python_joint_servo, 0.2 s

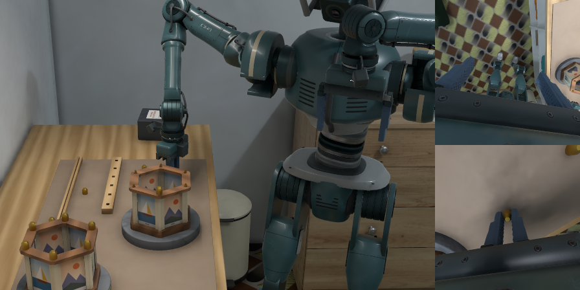R joints 48 119 -105 133 -116 39 -62, 120 -454 39, 0 0 -100, -100 8 0, 15. L joints 132 21 -112 73 -51 97 -133, 486 113 439, 0 0 -100, 0 -100 0, 110. Torso joints 476. Base. Camera 1663 298 934, -84 -33 -42, -38 93 2
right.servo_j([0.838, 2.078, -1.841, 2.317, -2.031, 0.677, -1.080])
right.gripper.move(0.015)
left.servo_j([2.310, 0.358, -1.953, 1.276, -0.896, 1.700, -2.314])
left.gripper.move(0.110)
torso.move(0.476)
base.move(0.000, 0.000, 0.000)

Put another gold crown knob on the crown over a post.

right.servo_j([0.846, 2.178, -1.708, 2.387, -1.873, 0.774, -1.182])
right.gripper.move(0.000)
left.servo_j([2.310, 0.358, -1.953, 1.275, -0.896, 1.700, -2.314])
